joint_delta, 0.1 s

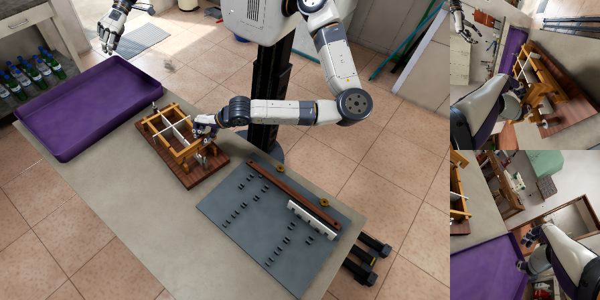R joints 43 98 -57 131 39 -26 31, 485 -365 286, 45 -15 -88, 79 53 31, 37, tips 15 21 124, 24 72 125, 6 73 125, -10 40 66, -21 39 60. L joints 43 51 -62 110 76 -46 -63, 501 116 133, 47 -9 -88, 17 99 -1, 7, tips 15 -35 124, 24 -57 125, 6 -57 125, -10 -43 56, -22 -41 51. Torso joints 844. Base. Camera 907 588 905, -44 -40 -80, -66 75 -1

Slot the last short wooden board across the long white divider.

R500500500500500500500501t500500500i500500500m500499500r500500500l501500499 L500500499500499500498493t502484494i499508497m499509496r500501500l501500500 B500500500
